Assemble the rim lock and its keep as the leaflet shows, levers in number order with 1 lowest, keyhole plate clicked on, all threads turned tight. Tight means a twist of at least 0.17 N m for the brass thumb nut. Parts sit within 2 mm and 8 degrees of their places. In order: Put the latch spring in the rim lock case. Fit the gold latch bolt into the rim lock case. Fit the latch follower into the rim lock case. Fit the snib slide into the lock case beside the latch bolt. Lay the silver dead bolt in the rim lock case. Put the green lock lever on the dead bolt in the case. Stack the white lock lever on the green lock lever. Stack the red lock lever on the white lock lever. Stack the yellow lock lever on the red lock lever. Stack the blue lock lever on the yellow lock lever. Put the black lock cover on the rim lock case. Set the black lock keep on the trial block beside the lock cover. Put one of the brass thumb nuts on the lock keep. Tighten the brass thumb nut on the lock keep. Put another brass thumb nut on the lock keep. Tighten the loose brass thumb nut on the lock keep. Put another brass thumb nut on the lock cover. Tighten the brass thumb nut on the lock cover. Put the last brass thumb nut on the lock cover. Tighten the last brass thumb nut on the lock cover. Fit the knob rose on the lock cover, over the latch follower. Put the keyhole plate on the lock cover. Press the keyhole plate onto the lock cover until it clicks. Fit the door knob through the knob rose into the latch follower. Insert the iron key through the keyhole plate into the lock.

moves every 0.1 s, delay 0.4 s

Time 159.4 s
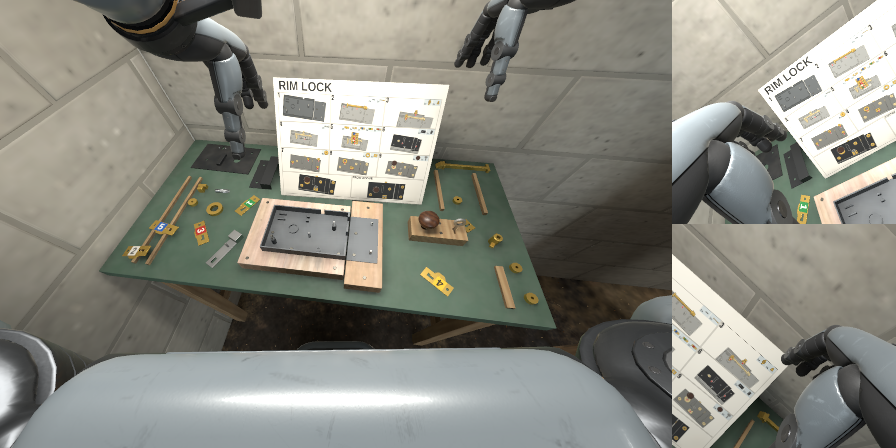C556 R556545355500600501499499600096t517487622i529606624m506607625r482607621e614540278 L466547325500600500500500400096t517513622i529394623m506393625r482393621e382527280

hold
R500497500 L500497500
R500491500e500491500 L500491500e500491500
R500483500e500482500 L500483500e500482500
R500476499e500477500 L500476499e500477500
R500473499e499477502 L500473499e501477501
R500475500e499478501 L500475500e501478501
R500479500e500479500 L500479500e500479500
R500481500e501479499 L500481500e500479500
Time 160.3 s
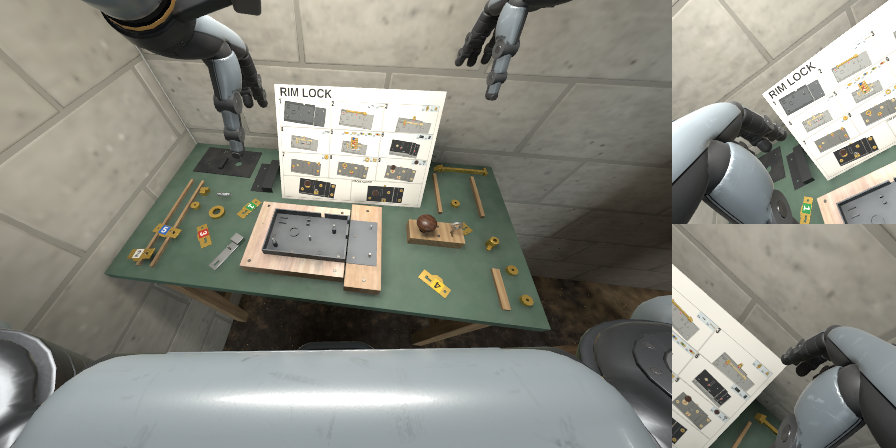C556 R556544355500600501499499600096t517487622i529606624m506607625r482607621e614541278 L466546325500600500500500400096t517513622i529394623m506393625r482393621e382528279

R500485500e502480498 L500485500e499480499
hold
hold
L500500500
hold
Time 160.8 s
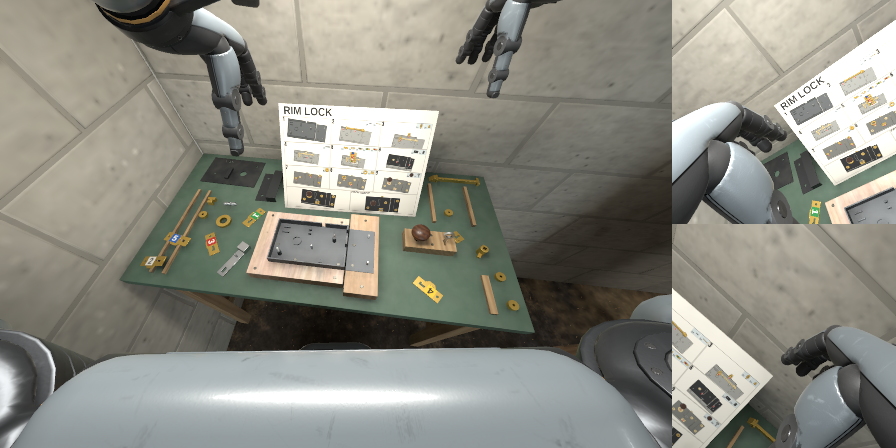C556 R556544355500600501499499600096t517487622i529606624m506607625r482607621e614541278 L466546325500600500500500400096t517513622i529394623m506393625r482393621e383528280

hold
L498513501500504500500
L496528503500508500500
L493538504500511500500
L492543504500512500500
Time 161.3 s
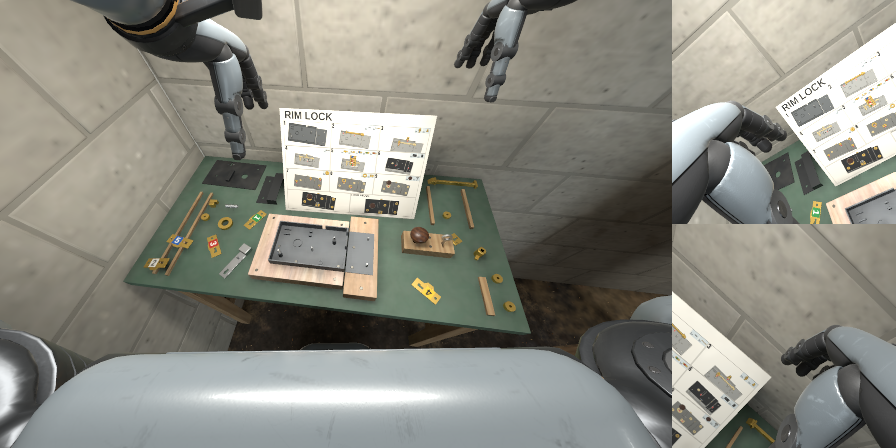C556 R556545355500600501499499600096t517487622i529606623m506607625r482607621e614540278 L466547325500600500500500400096t517513622i529394623m506393625r482393621e382527279

L493545504500512500500
L493546505500513500500
L494546505500513500500
L493545505500513500500
L493545504500513500500
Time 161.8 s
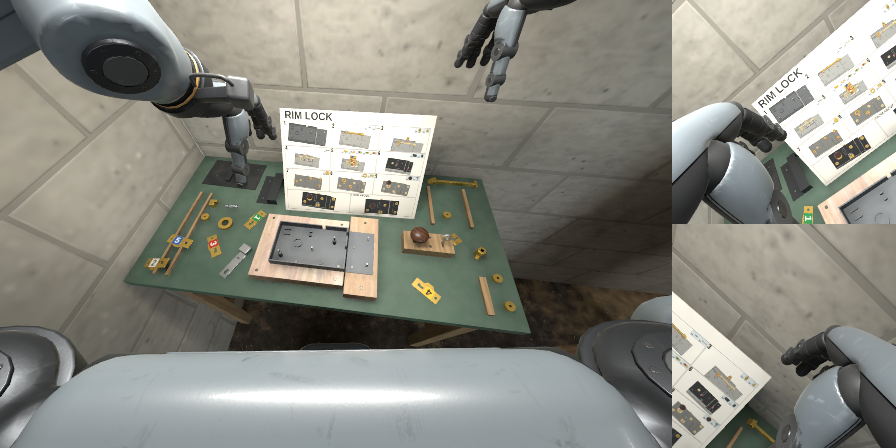C556 R556545355500600501499499600096t517487622i529606623m506607625r482607621e615540278 L463565327500600500483500401096t517513622i529394623m506393625r482393621e377532272

L493542504500511499500
L494536504500510499500
L496528503500508500500
L498516501
hold
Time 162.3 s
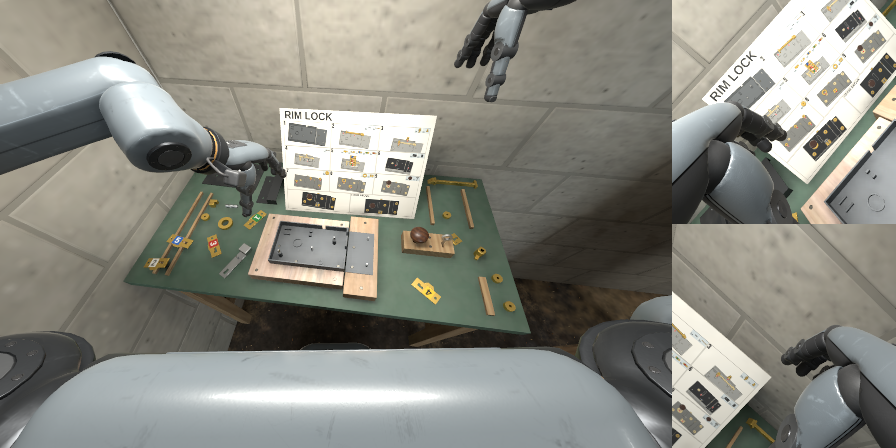C556 R556545355500600501499499600096t517487622i529606623m506607625r482607621e614540278 L460590329500600500459500409096t517513622i529394623m506393625r482393621e372537262

hold
hold
hold
hold
L501499500500500499500
L503498498498498497500
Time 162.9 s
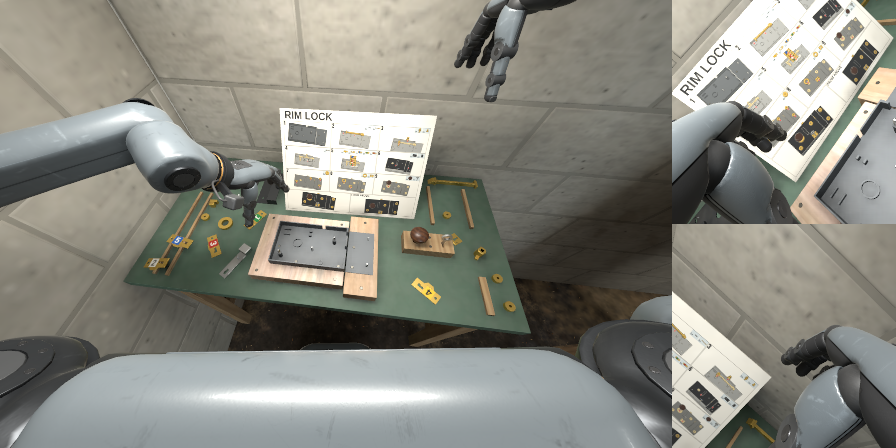C556 R556545355500600501499499600096t517487622i529606623m506607625r482607621e614540278 L458600330500600500451500413096t517513622i529394623m506393625r482393621e372541261

L505497496496495493500
L508495494495492489500
L510493492492489486500
L512490491490487483500
L515486491488484480500
L516483491485481477500e498499490
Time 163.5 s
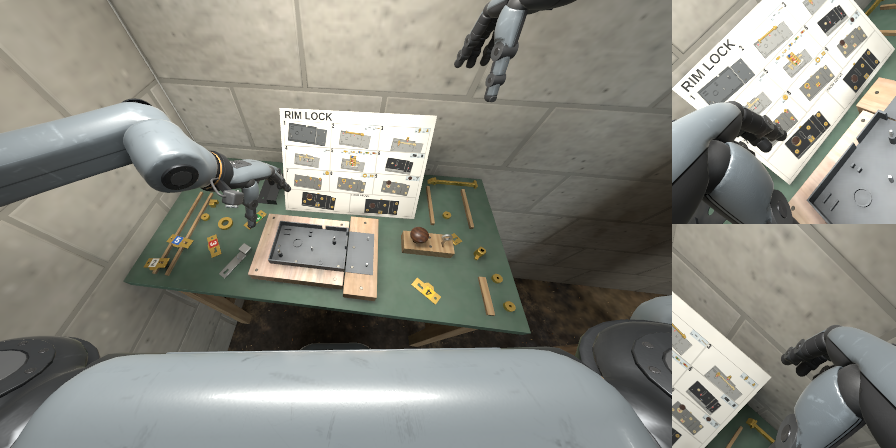C556 R556545355500600501499499600096t517487622i529606623m506607625r482607621e614540278 L460598329508600496456500410096t517513622i529394623m506393625r482393621e371540260

L516479492482478474500e498501489
L516476494480476472500e498497488
L515472497478474470500e499494488
L513468501475471468500e499494487
L510466505471470466500
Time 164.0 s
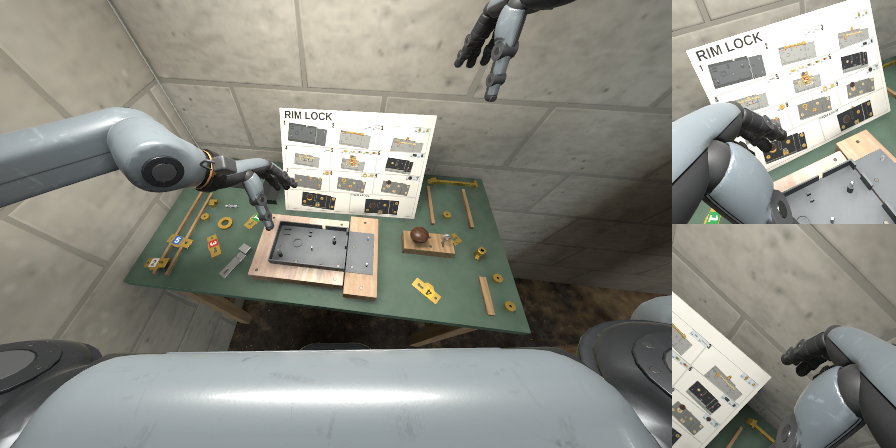C556 R556545355500600501499499600096t517487622i529606623m506607625r482607621e614540278 L469590324546587482482489402096t517513622i529394623m506393625r482393621e371538256

L507466509469469465500e501490489
L502466514467467465500e502489490
L497469518464466464500e502489491
L493473521462466462500e502489492
L489478523461466462500
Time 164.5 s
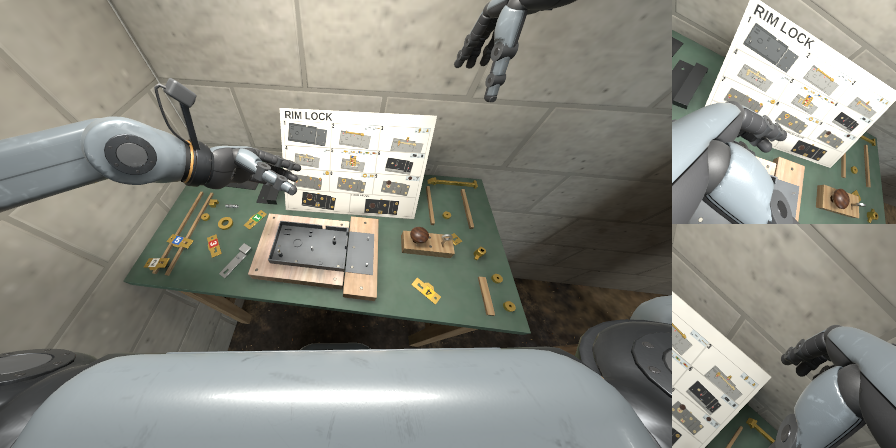C556 R556545355500600501499499600096t517487622i529606623m506607625r482607621e614540278 L477572324593535490512443419096t517513622i529394623m506393625r482393621e370536249

L486484524460465462500
L484491523459465462500
L482499521459465461500
L482506519459465461500
L483513516459466462500
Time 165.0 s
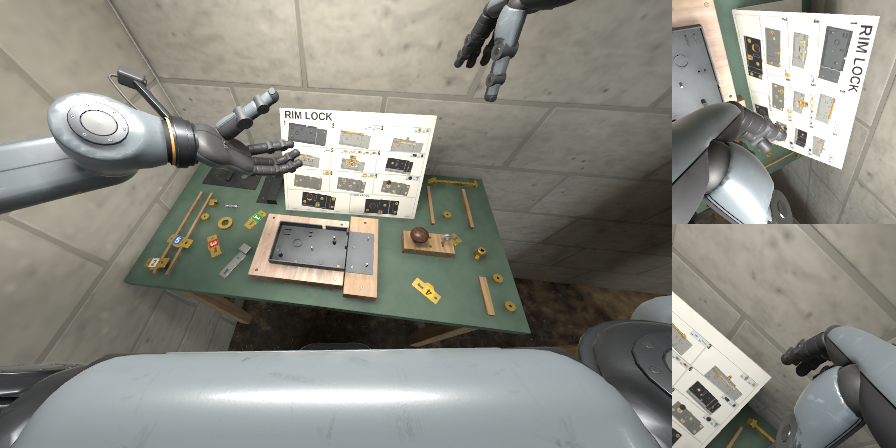C556 R556545355500600501499499600096t517487622i529606623m506607625r482607621e614540278 L474555337585481548489402482096t517513622i529394623m506393625r482393621e371529245

L485520511460467464500
L487524506461466465500e506490507
L489528501462466466500
L492530497464467468500
L495531492465468470500
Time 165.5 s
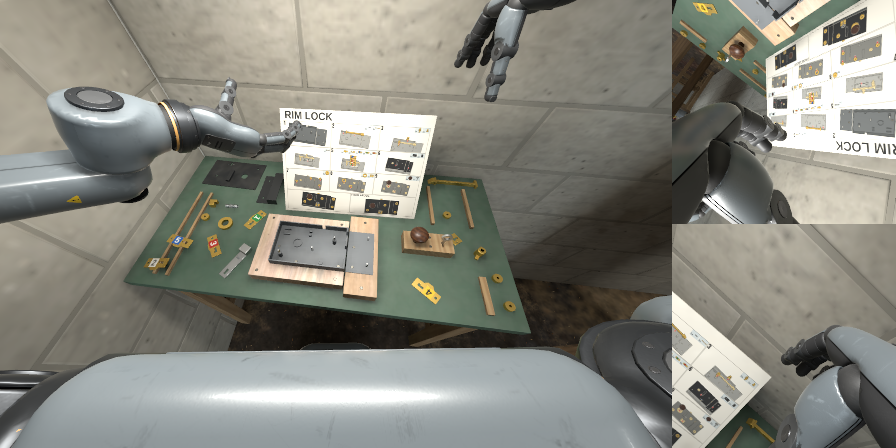C556 R556545355500600501499499600096t517487622i529606623m506607625r482607621e614540278 L462558349524503597422441521096t517513622i529394623m506393625r482393621e374521245

L497531489467469473500e505494509
L499530487470470476500e504497510
L501529485472471479500e504497510
L502526484474472482500e505497510
L502523484477475485500e505498509
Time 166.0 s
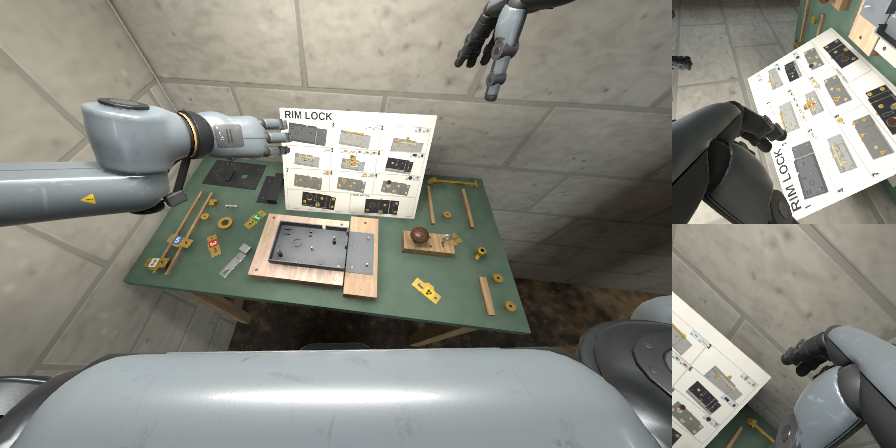C556 R556545355500600501499499600096t517487622i529606623m506607625r482607621e614540278 L456576348488565575402502482096t517513622i529394623m506393625r482393621e378516249

L503521484480478487500e504499508
L503518485483480490500e503500507
L503515487485483492500e502500506
L503511489488487494500e502500505
L502508491491490496500
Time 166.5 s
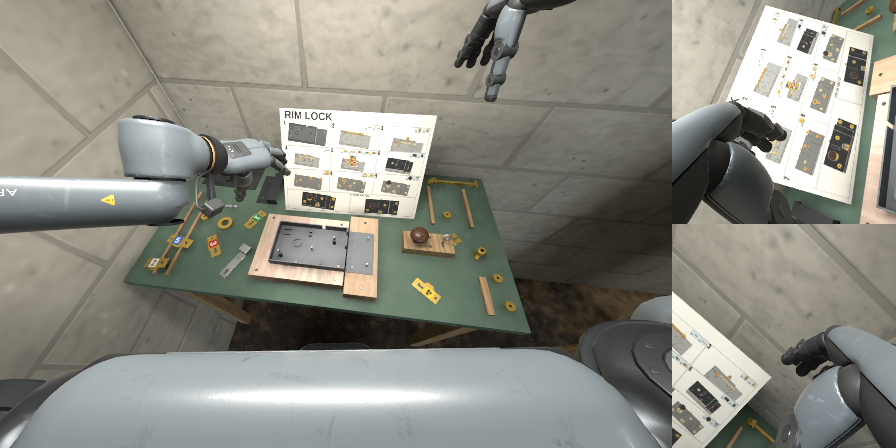C556 R556545355500600501499499600096t517487622i529606623m506607625r482607621e614540278 L456592338491596526428512432096t517513622i529394623m506393625r482393621e380515254

L501505494494493497500
L500503497
hold
L500500500500500500500
hold
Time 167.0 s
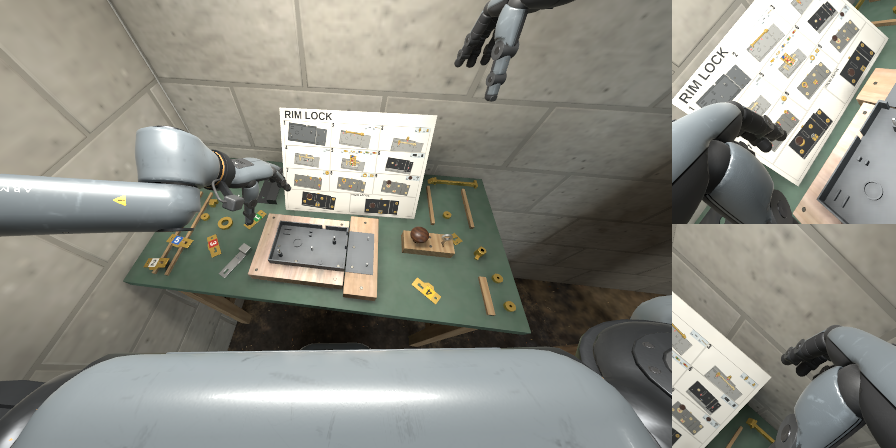C556 R556545355500600501499499600096t517487622i529606623m506607625r482607621e614540278 L458599331499600501449501414096t517513622i529394623m506393625r482393621e381514257

hold
R494514493500496500500
R487529486500492500500
R483539482500489500500
R482544480500488500500
R481547480500488500500
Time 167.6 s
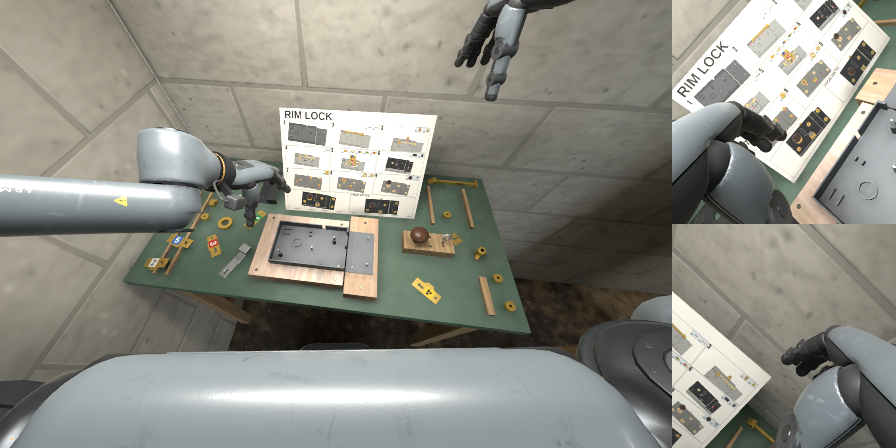C556 R556545355500600501498499600096t517487622i529606623m506607625r482607621e614540278 L458599330500600500451500413096t517513622i529394623m506393625r482393621e381514258

R481548480499487500500
R480547480499487500500
R480547480500487500500
R481547480500488500500
R482545480499488500500
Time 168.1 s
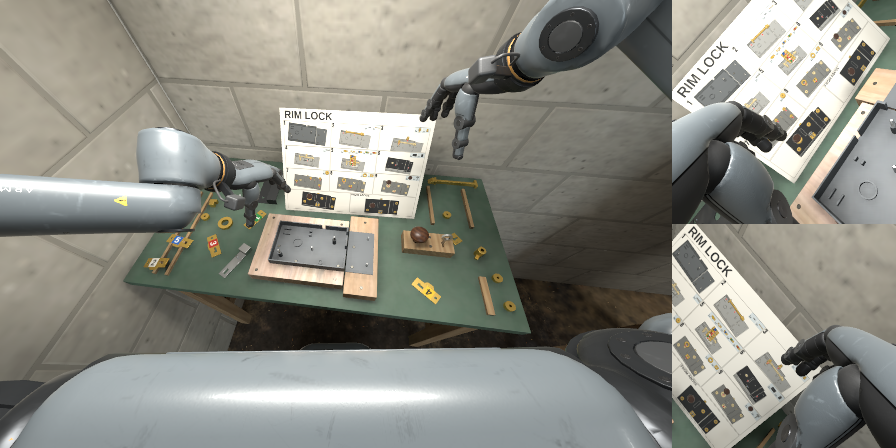C556 R546568344500600501476499597096t517487622i529606623m506607625r482607621e619546269 L458599330500600500451500413096t517513622i529394623m506393625r482393621e381514258

R484538483500489500500
R488530487500492500500
R493517492500496500500
hold
hold
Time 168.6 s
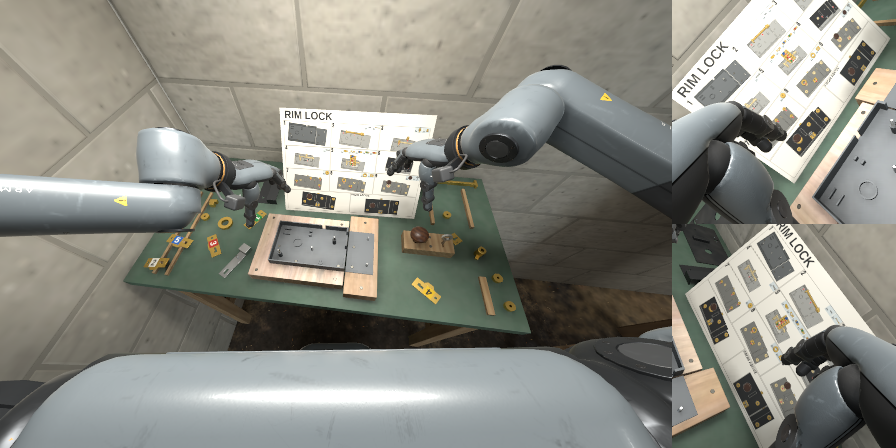C556 R536593333500600500454500589096t517487622i529606623m506607625r482607621e621554263 L458599330500600500451500413096t517513622i529394623m506393625r482393621e381514258

hold
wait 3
R497500500500499500500
R494500500500498500500
R492501499500498501500e497498506
R490501498500497501500e498492507
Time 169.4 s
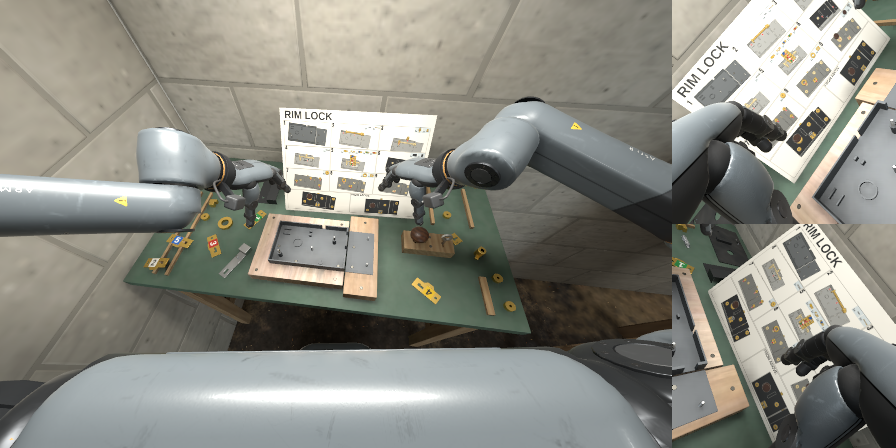C556 R533599330500600500449500586096t517487622i529606623m506607625r482607621e621557262 L458599330500600500451500413096t517513622i529394623m506393625r482393621e381514258

R488501498500496500500e498490510
R487502498499496500500e497491512
R485502497499496501500e495489513
R485503496500495501500e496488511
R485503496500495500500e496485513
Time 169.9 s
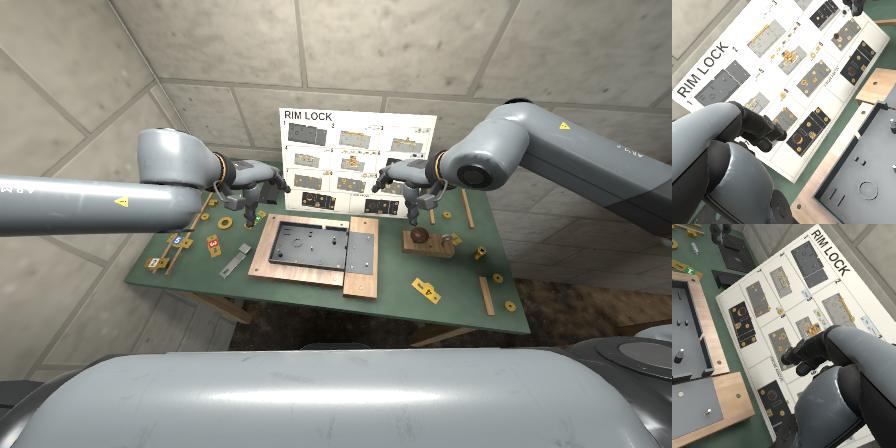C556 R529600330500600500446500584096t517487622i529606623m506607625r482607621e620556265 L458599330500600500451500413096t517513622i529394623m506393625r482393621e381514258

R486503496499495500500e494483514
R488503496499496500500e494482511
R490504496499496499500e493479512
R492504496499497499500e494477510
R495503497500498499500e493476508
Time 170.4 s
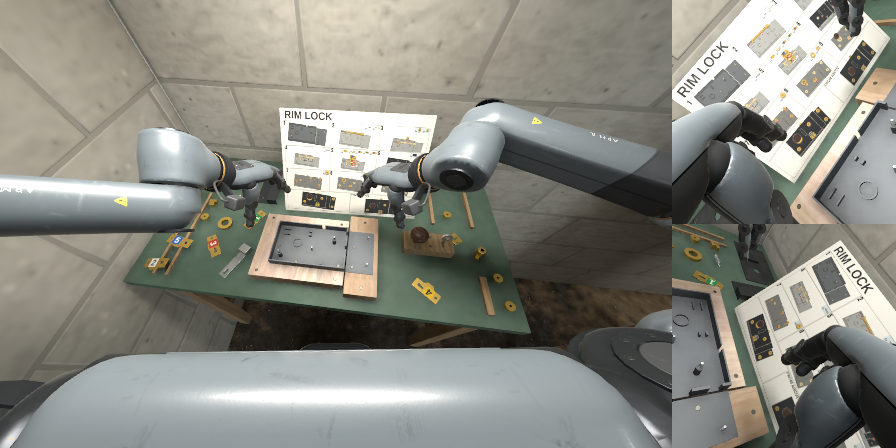C556 R521601328500600499439501579096t517487622i529606623m506607625r482607621e618550272 L458599330500600500451500413096t517513622i529394623m506393625r482393621e381514258

R498504497500498499500e494476505
R500503498499499499500e494475504
R503502499499500498500e493475503
R506502500e493476500
R508501501500502499500e494475497
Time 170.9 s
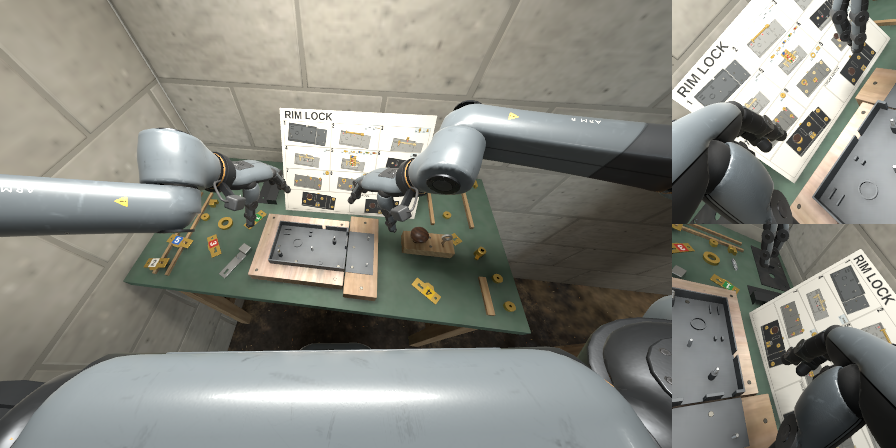C556 R517604326502600498434503575096t517487622i529606623m506607625r482607621e614539278 L458599330500600500451500413096t517513622i529394623m506393625r482393621e381514258

R509499502500503499500e496475495
R510498503500503499500e496476494
R512498503501504500500e496479492
R513497504501504500500e496481491
R513496504501504500500e497483490
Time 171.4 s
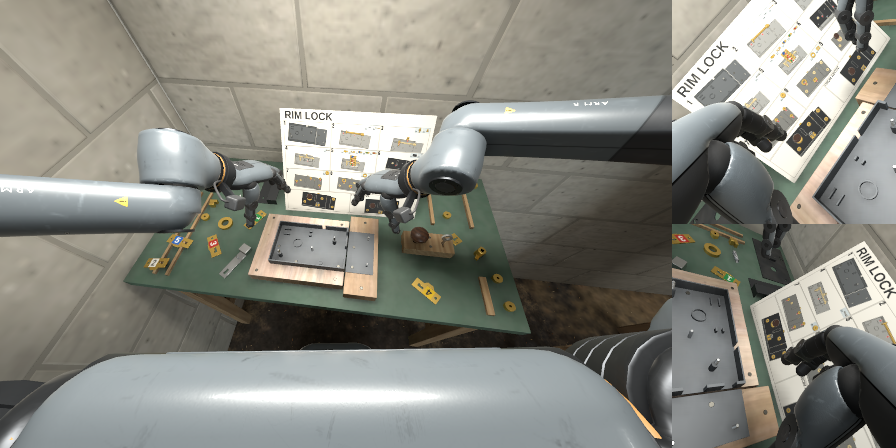C556 R520605326504600497435505576096t517487622i529606623m506607625r482607621e611525278 L458600330500600500451500413096t517513622i529394623m506393625r482393621e382514258

R512495504501505500500e498485490
R511495503501505501500e498486490
R510495503501504501500e498487490
R509495503501504501500e498489491
R508496503501504501500e499491492
